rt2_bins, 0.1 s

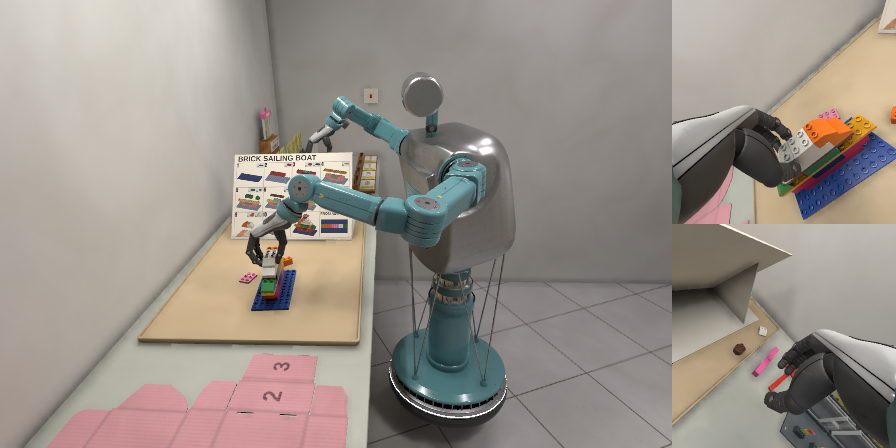R 428 -352 197, 0 1 -100, 99 -14 0, 40, tips 15 19 124, 21 74 125, 4 74 125. L 652 298 117, 3 0 -100, -99 16 -3, 24, tips 16 -27 124, 28 -66 125, 5 -68 125. Base. Camera 618 1266 617, -14 -91 -40, -98 17 -5

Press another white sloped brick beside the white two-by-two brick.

0 128 128 128 128 128 128 149 128 128 128 128 128 128 128 128 128 128 128 130 128 128 128 230 128 128 128 128 128 128 128 128 128 128 128 128
